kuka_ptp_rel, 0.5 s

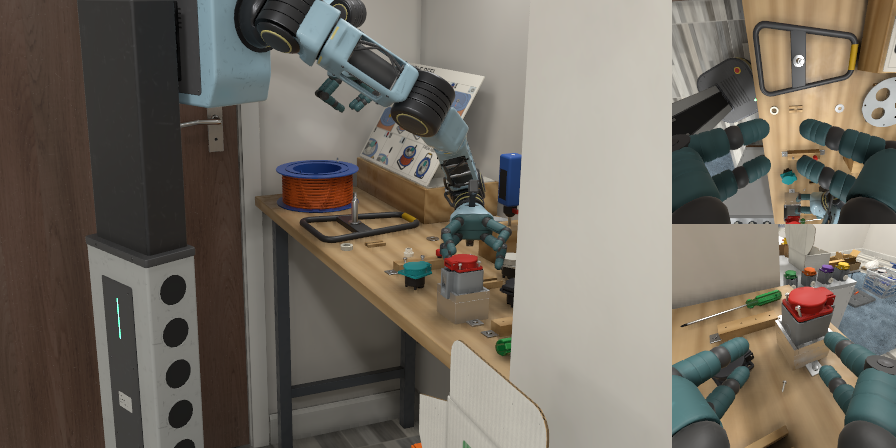R joints 49 41 -91 58 -124 115 73, 316 -470 85, -68 -62 -38, -67 74 0, 65, tips 19 -37 120, 19 45 131, -19 44 131, -19 -43 130. L joints 93 14 -94 92 -88 87 50, 440 -15 290, 0 1 -100, 89 -46 0, 22, tips 19 19 109, 19 -19 109, -19 -19 109, -19 19 109. Torso joints 829. Base. Camera -914 -1341 575, 68 68 -28, 71 -71 -1

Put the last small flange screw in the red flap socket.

R: GRIP(45.7)
R: SET_thumb({thumb_x 0.0, thumb_y 8.5, thumb_z -6.5})
R: SET_index({index_x 0.0, index_y -9.0, index_z -12.6})
R: SET_middle({middle_x 0.0, middle_y -9.2, middle_z -12.2})
R: SET_ring({ring_x 0.0, ring_y 9.5, ring_z -12.0})
L: GRIP(22.2)
